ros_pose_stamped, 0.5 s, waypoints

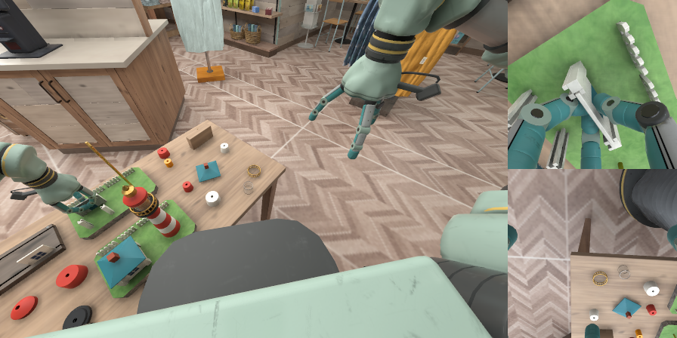R 383 -280 1082, 0 0 -100, -23 97 0, 142, tips 0 -82 147, 71 41 147, -71 41 147. L 457 514 801, 2 2 -100, 76 65 3, 0, tips 0 9 146, 5 -5 144, -5 -5 145. Base. Camera 99 -12 1338, 61 -10 -79, -17 -99 0
right_pose: {position: {x: 0.3825, y: -0.2799, z: 1.0822}, orientation: {x: 0.117, y: -0.993, z: 0.002, w: 0.000}}
right_gripper: {position: 0.1421}
right_thumb: {thumb_x: 0.0000, thumb_y: -0.0818, thumb_z: 0.1467}
right_index: {index_x: 0.0707, index_y: 0.0408, index_z: 0.1467}
right_middle: {middle_x: -0.0707, middle_y: 0.0408, middle_z: 0.1467}
left_pose: {position: {x: 0.4568, y: 0.5138, z: 0.8011}, orientation: {x: 0.420, y: 0.907, z: 0.013, w: 0.004}}
left_gripper: {position: 0.0000}
left_thumb: {thumb_x: 0.0000, thumb_y: 0.0092, thumb_z: 0.1460}
left_index: {index_x: 0.0053, index_y: -0.0050, index_z: 0.1444}
left_middle: {middle_x: -0.0051, middle_y: -0.0050, middle_z: 0.1447}
base: {forward: 0.0000, left: 0.0000, turn_left: 0.000}

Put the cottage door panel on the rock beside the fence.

right_pose: {position: {x: 0.3826, y: -0.2800, z: 1.0821}, orientation: {x: 0.117, y: -0.993, z: 0.002, w: 0.000}}
right_middle: {middle_x: -0.0707, middle_y: 0.0408, middle_z: 0.1468}
left_pose: {position: {x: 0.4565, y: 0.5137, z: 0.8003}, orientation: {x: 0.420, y: 0.907, z: 0.012, w: 0.004}}
left_gripper: {position: 0.0050}
left_thumb: {thumb_x: 0.0000, thumb_y: 0.0128, thumb_z: 0.1463}
left_index: {index_x: 0.0084, index_y: -0.0067, index_z: 0.1446}
left_middle: {middle_x: -0.0082, middle_y: -0.0063, middle_z: 0.1449}
base: {forward: 0.0001, left: 0.0000, turn_left: 0.000}
